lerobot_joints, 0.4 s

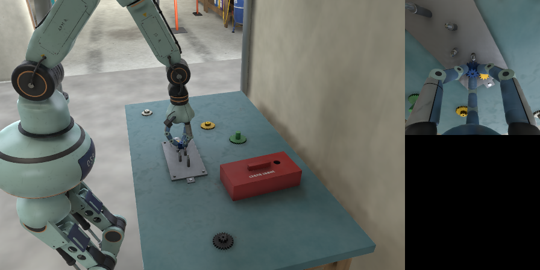R joints -5 26 122 -5 25 -120, 393 27 32, 0 -3 -100, -63 77 -2, 21, tips 0 -18 147, 16 9 146, -16 10 146. Torso joints 291. Base. Camera 479 -941 648, -1 85 -52, 100 0 -2
{"j1.pos": -4.7, "j2.pos": 26.3, "j3.pos": 122.1, "j4.pos": -4.7, "j5.pos": 25.3, "j6.pos": -120.3, "grip.pos": 15, "thumb_x.pos": 0.0, "thumb_y.pos": -17.8, "thumb_z.pos": 146.5, "index_x.pos": 16.1, "index_y.pos": 9.5, "index_z.pos": 146.3, "middle_x.pos": -15.8, "middle_y.pos": 9.6, "middle_z.pos": 146.2, "t1.pos": 290.7, "forward.pos": 0.0, "left.pos": 0.0, "turn_left.pos": 0.0}

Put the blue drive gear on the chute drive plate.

{"j1.pos": -6.3, "j2.pos": 24.1, "j3.pos": 123.1, "j4.pos": -5.0, "j5.pos": 26.6, "j6.pos": -117.6, "grip.pos": 17, "thumb_x.pos": 0.0, "thumb_y.pos": -19.2, "thumb_z.pos": 146.3, "index_x.pos": 17.5, "index_y.pos": 9.8, "index_z.pos": 146.0, "middle_x.pos": -17.5, "middle_y.pos": 10.5, "middle_z.pos": 146.2, "t1.pos": 290.7, "forward.pos": -0.2, "left.pos": 0.1, "turn_left.pos": 0.0}
